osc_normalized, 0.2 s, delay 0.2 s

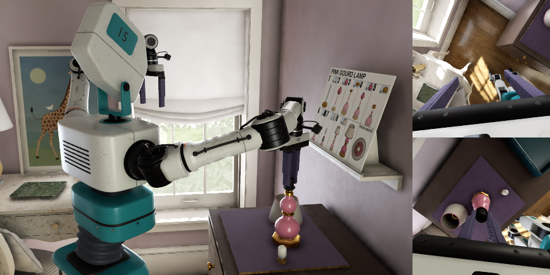R 521 -353 1089, -1 0 -100, -100 5 1, 29. L 437 313 1296, 0 0 -100, 0 -100 0, 128. Base. Camera -514 -1009 1544, 67 70 -25, 72 -70 0

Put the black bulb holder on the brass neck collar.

[0.000, -0.001, 0.000, 0.002, 0.015, -0.638, 1.00, 0.000, 0.000, 0.000, 0.000, 0.000, 0.000, -1.00, 0.000, 0.000, 0.000]
